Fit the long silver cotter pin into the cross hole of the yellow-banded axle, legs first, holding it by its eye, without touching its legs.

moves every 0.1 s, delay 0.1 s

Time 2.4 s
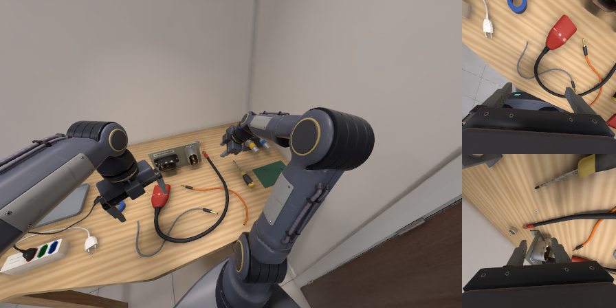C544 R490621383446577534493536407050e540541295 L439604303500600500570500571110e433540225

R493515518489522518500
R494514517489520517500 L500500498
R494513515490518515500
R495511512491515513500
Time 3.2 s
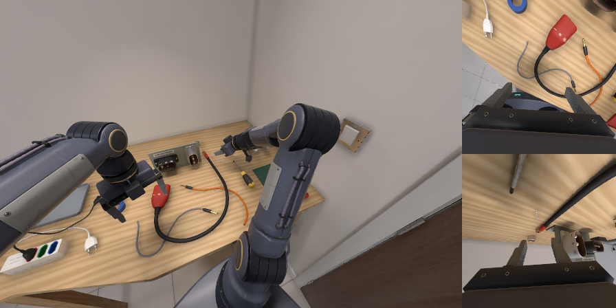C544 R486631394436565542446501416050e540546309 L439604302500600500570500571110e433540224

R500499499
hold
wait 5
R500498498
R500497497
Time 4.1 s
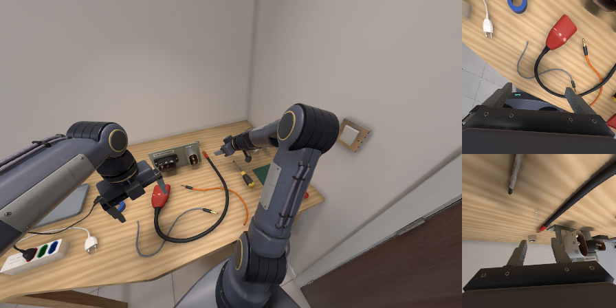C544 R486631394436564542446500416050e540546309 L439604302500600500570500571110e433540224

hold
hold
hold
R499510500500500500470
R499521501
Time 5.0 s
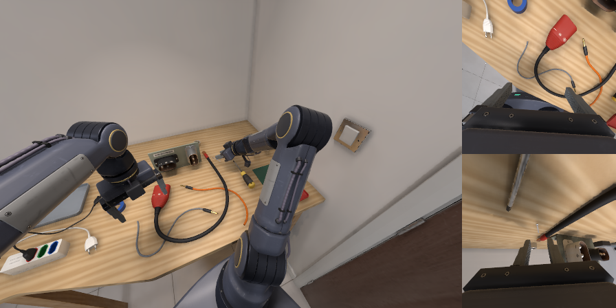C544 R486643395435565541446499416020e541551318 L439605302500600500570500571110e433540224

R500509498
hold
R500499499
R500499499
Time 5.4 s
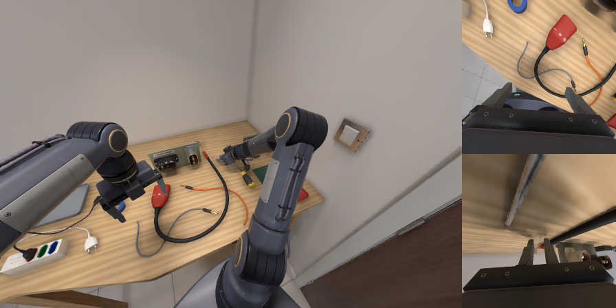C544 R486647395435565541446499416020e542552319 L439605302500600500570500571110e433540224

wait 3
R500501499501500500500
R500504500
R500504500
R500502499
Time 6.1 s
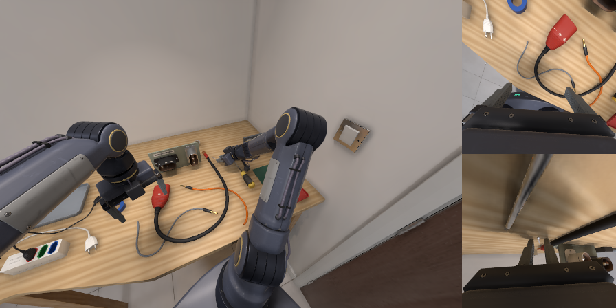C544 R486648395435564541446500416020e542553320 L439605302500600500570500571110e433540224

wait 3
R500500499
R500501499
hold
hold
R500500499500500500497
hold
R500499499
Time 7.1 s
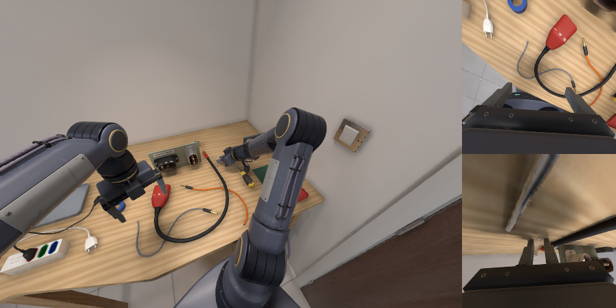C544 R486649395435564541446500416020e543554321 L439605303500600500570500571110e433540225

hold
R500499498500500500497
hold
R500499499500500500497
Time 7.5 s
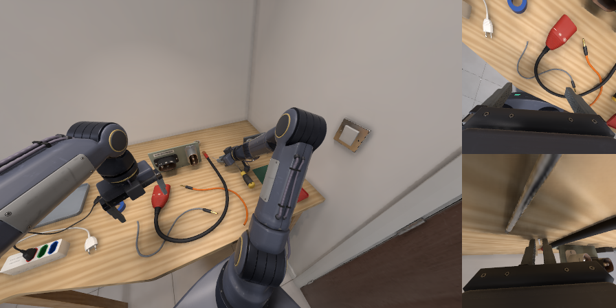C544 R486649395435564541446500416014e542554321 L439605302500600500570500571110e433540224

hold
R500499499501500500497
hold
R500499498500500500497
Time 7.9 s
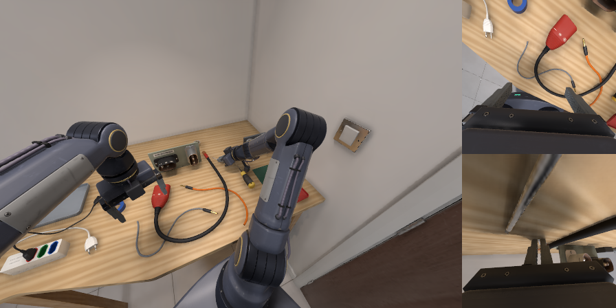C544 R486649395435564541446500416006e543554321 L439605302500600500570500571110e433540224

hold
R500499499
R500499499500500500507
hold
hold
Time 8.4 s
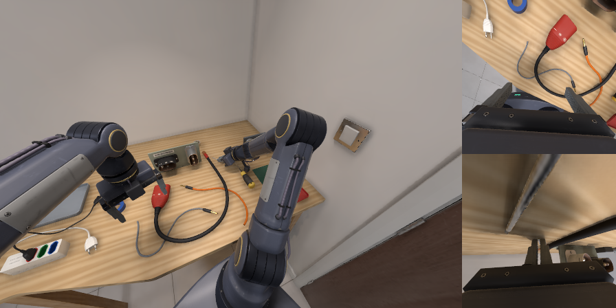C544 R486649395435564541446500416005e543554321 L439605302500600500570500571110e433540224

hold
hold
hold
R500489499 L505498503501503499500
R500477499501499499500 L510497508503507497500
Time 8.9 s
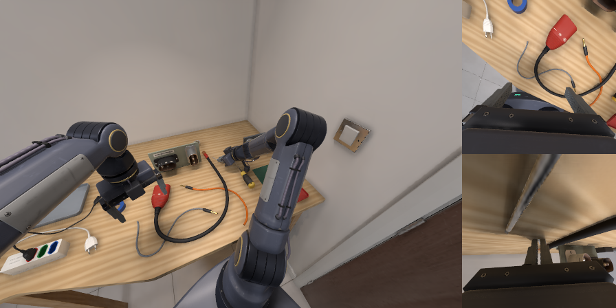C544 R486648395435564541446500416005e543554321 L439605303500600500571500571110e433540224

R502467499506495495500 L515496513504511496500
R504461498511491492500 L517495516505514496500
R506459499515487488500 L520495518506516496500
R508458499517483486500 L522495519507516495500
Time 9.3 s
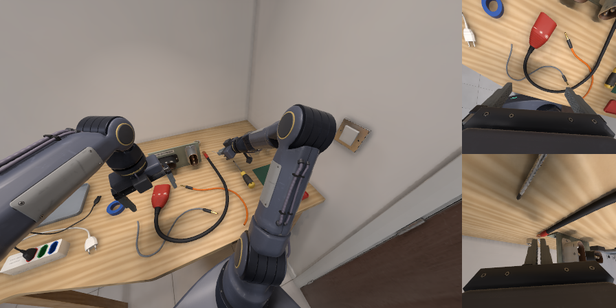C544 R487634395437565542455514412005e541548312 L446603309506600505582492557110e433541228

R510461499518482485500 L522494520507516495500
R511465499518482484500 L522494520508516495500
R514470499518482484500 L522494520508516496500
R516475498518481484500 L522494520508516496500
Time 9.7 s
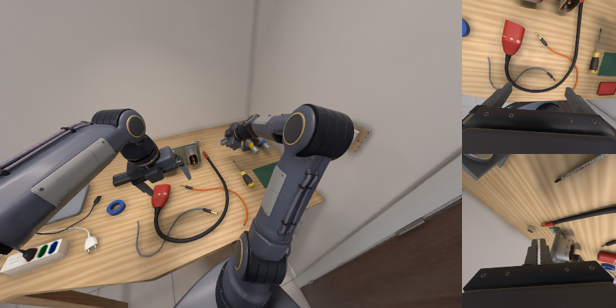C544 R491618395441568544487545412005e540543302 L456601318516598513592481534110e433543233

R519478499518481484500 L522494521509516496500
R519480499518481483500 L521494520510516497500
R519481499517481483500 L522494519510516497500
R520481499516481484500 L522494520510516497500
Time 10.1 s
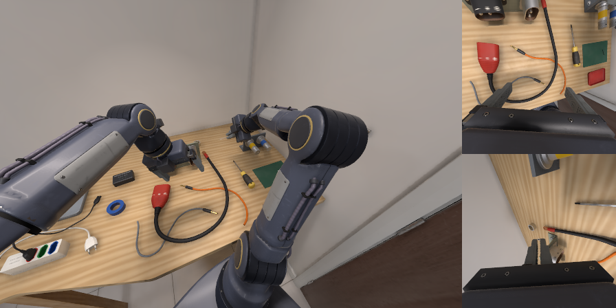C544 R499609395446570546525566429005e540541295 L465598328524595521596473507110e433545238

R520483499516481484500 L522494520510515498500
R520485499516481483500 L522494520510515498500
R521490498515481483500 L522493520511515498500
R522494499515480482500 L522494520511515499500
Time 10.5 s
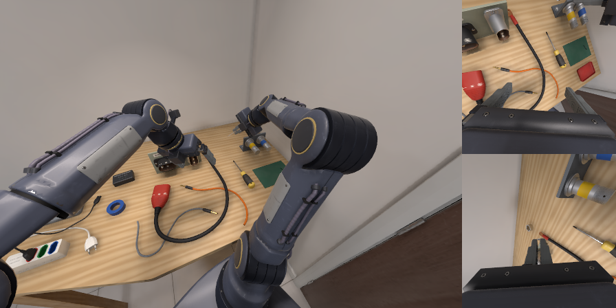C544 R509602395451573548562568462005e540540291 L476596338535589529593471477110e434550246

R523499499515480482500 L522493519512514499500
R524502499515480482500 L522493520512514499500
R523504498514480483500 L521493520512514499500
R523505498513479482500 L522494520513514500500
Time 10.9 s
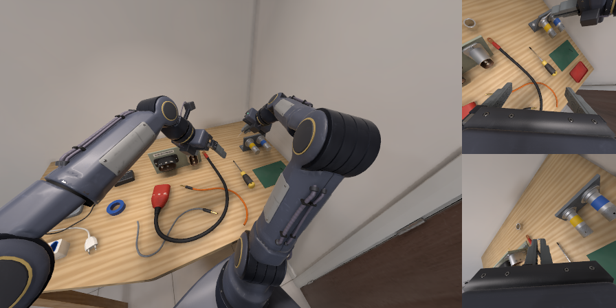C544 R518603395455574550583555493005e540539290 L485593346541584534586475456110e435553251

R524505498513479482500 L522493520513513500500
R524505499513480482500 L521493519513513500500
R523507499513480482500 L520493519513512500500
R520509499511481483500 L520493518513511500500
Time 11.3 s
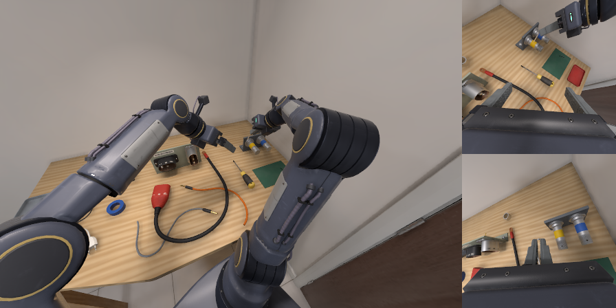C544 R528605395460576551591529528005e540539290 L494591355549577540575486436110e438558258

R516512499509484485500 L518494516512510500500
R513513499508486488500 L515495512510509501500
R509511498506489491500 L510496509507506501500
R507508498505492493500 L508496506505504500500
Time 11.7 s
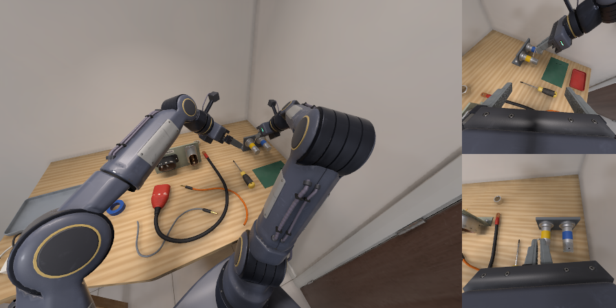C544 R535611395463577552585506552005e540540292 L501589362554571544565497424110e442563263

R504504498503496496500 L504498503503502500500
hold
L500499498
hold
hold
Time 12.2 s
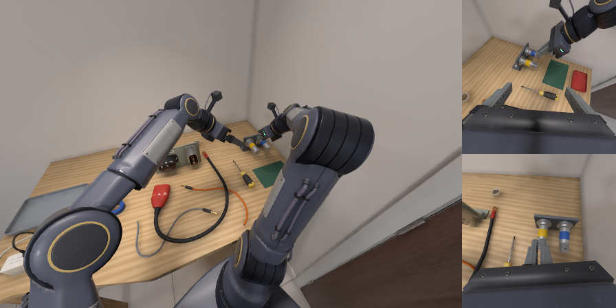C544 R536613395464577552583500556005e540540292 L503588364555570545563500423110e443564265

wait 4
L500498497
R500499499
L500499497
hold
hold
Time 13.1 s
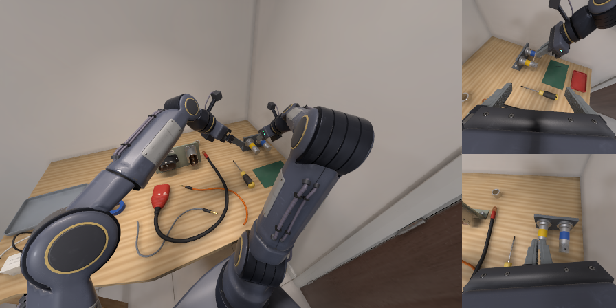C544 R536613395464577552583500556005e540540292 L503588363555570545563500423110e443564265

R500501498498500499500
R501502499496500497500
R501503499496499497500
R500502499496500497500
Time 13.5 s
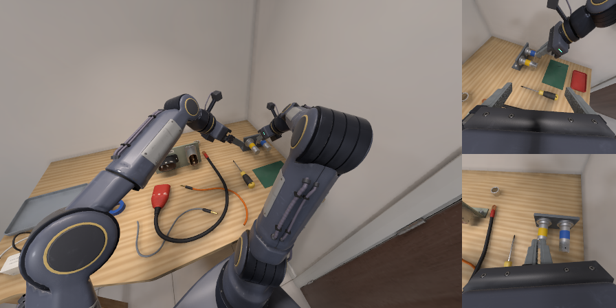C544 R536614395466580550583500556005e540540293 L503588363555570545563500423110e443564264

R500502498496500497500
R500503498496500497500
R501503499496500497500
R501503499495500497500
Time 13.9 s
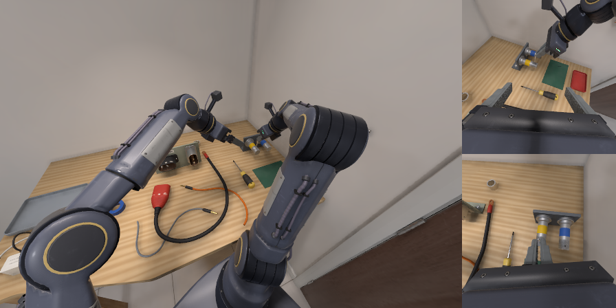C544 R537615395469584545583500556005e540541295 L503588363555570545563500423110e443564264

R500502499496500497500
R500502499496500497500
R501501498
hold
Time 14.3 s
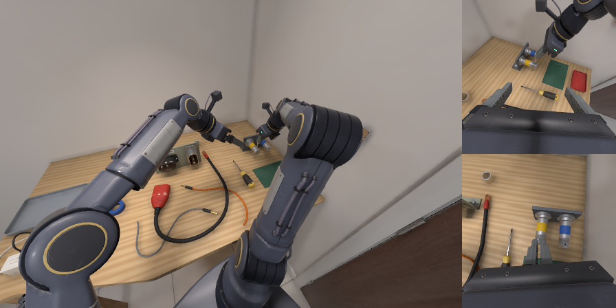C544 R537617395473588539583500556005e540542298 L503588363555570545563500423110e443564264

hold
hold
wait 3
R499500499
R498501499
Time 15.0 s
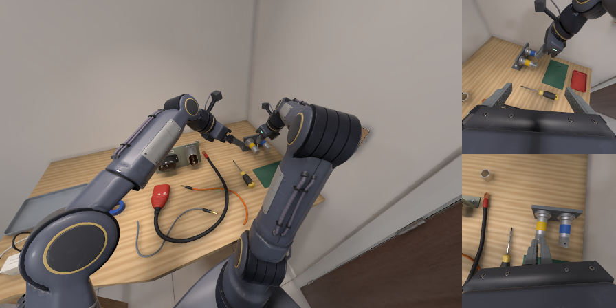C544 R537617395473588538583500556005e540542298 L503588363555570545563500423110e443564264

R499502499
R500502498
R500503498
R500502498
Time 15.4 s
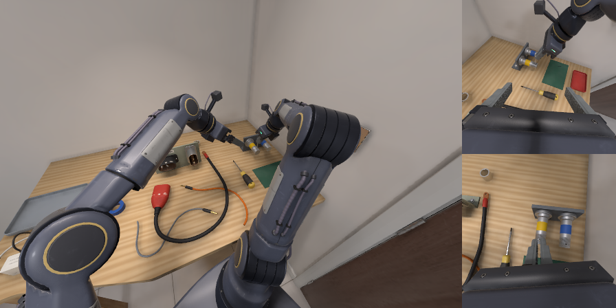C544 R537618395473588538583500557005e540542298 L503588363555570545563500423110e443564264

R500501499
hold
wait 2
R500500498
R500501498
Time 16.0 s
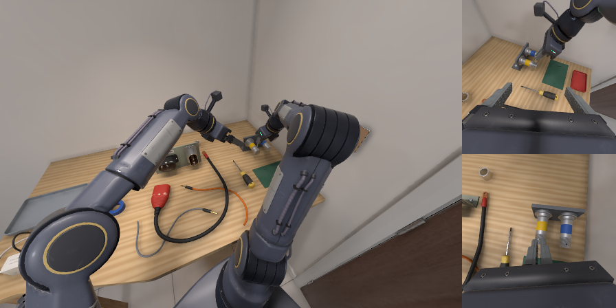C544 R537619395473588538583500556005e540542299 L503588363555570545563500423110e443564264

R500501499
R500501499
R500501498
R500500498
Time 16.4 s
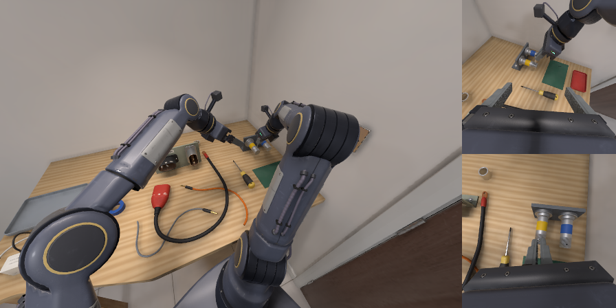C544 R537620395473588538583500556005e540542299 L503588363555570545563500423110e443564264

hold
hold
R500501498
R501504498
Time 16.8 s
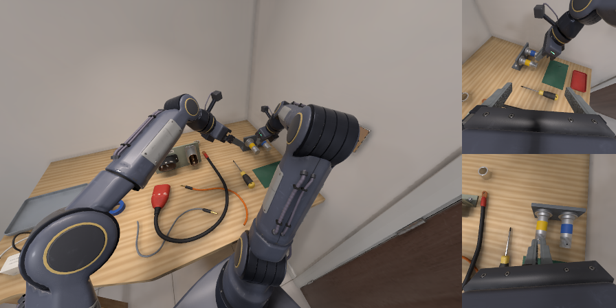C544 R537620395473588538583500556005e540542299 L503588363555570545563500423110e443564264

R501506498
R500508499
R500509499
R500510499
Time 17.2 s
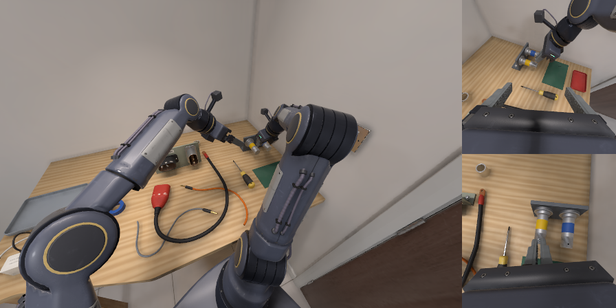C544 R537624395473588538582500557005e541542300 L503588363555570545563500423110e443564264

R500510498
R500509498
R500508499
R500506499499500499500
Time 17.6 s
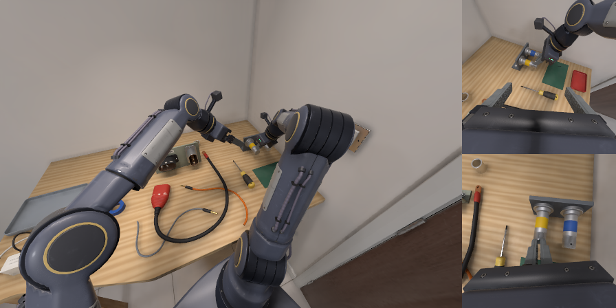C544 R537628395473588538583500556005e541543302 L503588363555570545563500423110e443564264

R500504498495499496500
R500502498490499493500
R500501498487500491500
R500501498487500491500
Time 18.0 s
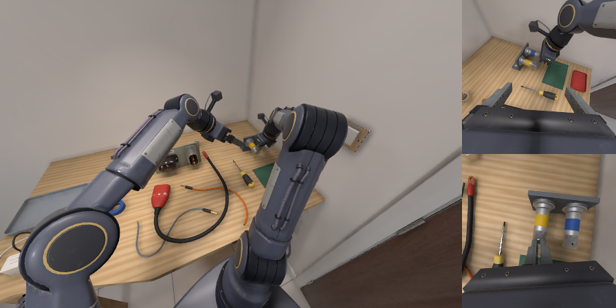C544 R537630395479593529582500557005e540544305 L503588363555570545563500423110e443564264

R500500498492500494500
hold
hold
R500499499500500501510
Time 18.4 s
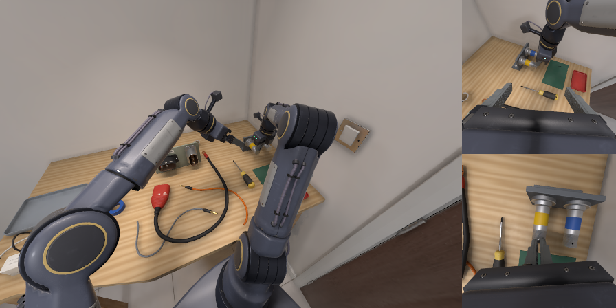C544 R537631395486597519582500557005e539546309 L503588363555570545563500423110e443564264

R500499499500500500509
hold
hold
hold
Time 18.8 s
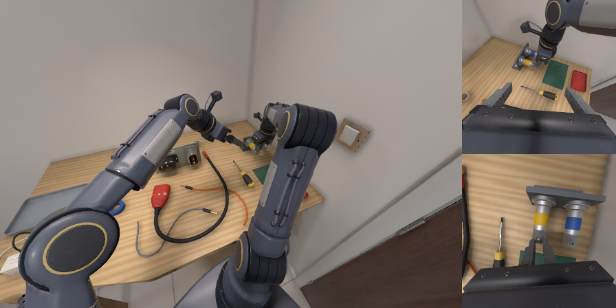C544 R537631395486597519582500557014e539546310 L503588363555570545563500423110e443564264

hold
hold
hold
R500489497500500500526
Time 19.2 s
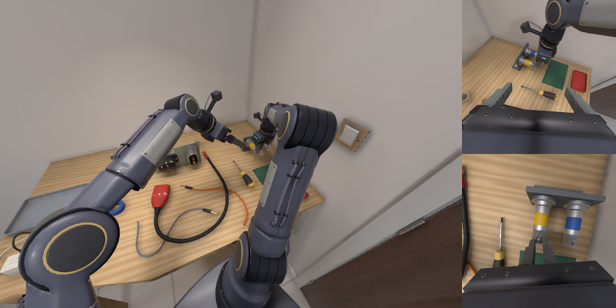C544 R537631395486597519582500557014e539546310 L503588363555570545563500423110e443564264

R502479495
R506472491
R509470486
R511470483
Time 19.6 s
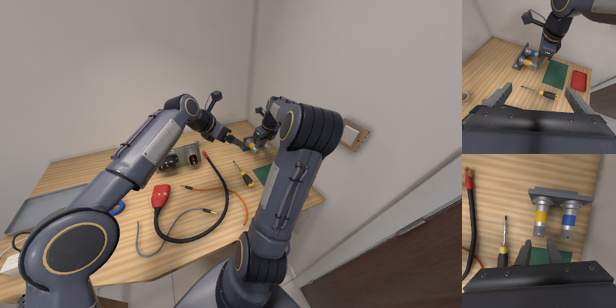C544 R539622392486597519582500557038e539545306 L503588363555570545563500423110e443564264

R512472482
R510477485
R507482489
R504491494
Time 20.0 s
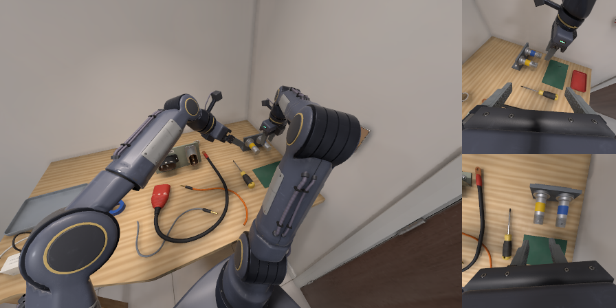C544 R543611386486597519582500557040e540542298 L503588363555570545563500423110e443564264

hold
R500499498
hold
hold
